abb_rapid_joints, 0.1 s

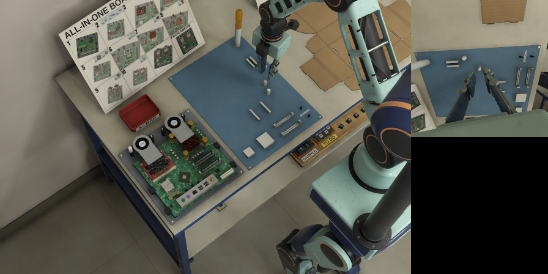R joints 9 43 3 106 -4 31 -106, 504 -56 81, 0 0 -100, -98 -21 0, 24. Torso joints 430. Base. Camera -184 678 1521, 38 -27 -88, -61 -80 -2
MoveAbsJ [9.0,42.7,3.0,106.3,-3.8,31.4,-105.7], vmax, fine, tool0;
g_MoveTo 23.6;
Set_torso [430.3];
Set_base [0.0,0.0,0.0];

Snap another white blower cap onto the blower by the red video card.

MoveAbsJ [8.9,45.1,2.4,106.1,-4.5,29.0,-105.4], vmax, fine, tool0;
Set_base [0.1,0.1,0.0];
